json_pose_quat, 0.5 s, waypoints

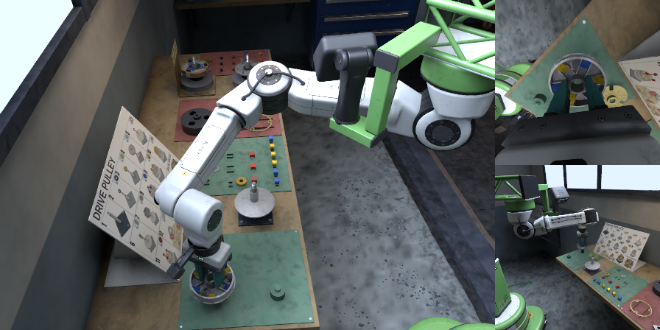R 556 485 91, 0 1 -100, 95 31 0, 32. Base. Camera 109 757 914, 54 -49 -68, -70 -72 -4
{"arm": {"position": [0.556, 0.485, 0.091], "rotation": [0.004, -0.585, -0.811, -0.002], "gripper": 0.032}, "base": [0.000, 0.000, 0.000]}

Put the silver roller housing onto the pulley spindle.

{"arm": {"position": [0.602, 0.386, 0.156], "rotation": [0.002, -0.583, -0.812, 0.000], "gripper": 0.023}}
